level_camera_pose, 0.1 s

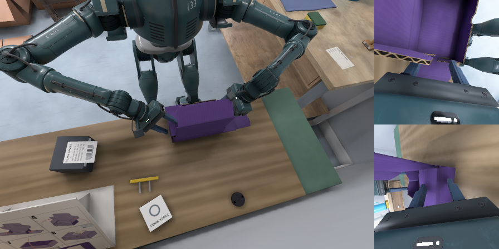R -18 616 247, 74 66 -10, -64 65 -41, 52. L 194 615 317, -39 92 -8, -20 0 98, 66. Base. Camera 1463, 7 92 38, 100 -8 0
R496654312574566490436565459052 L548654329461592492480500598066 B500500500

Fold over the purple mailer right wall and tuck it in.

R497656313566573481428554457044 L549656329462592492479499598064
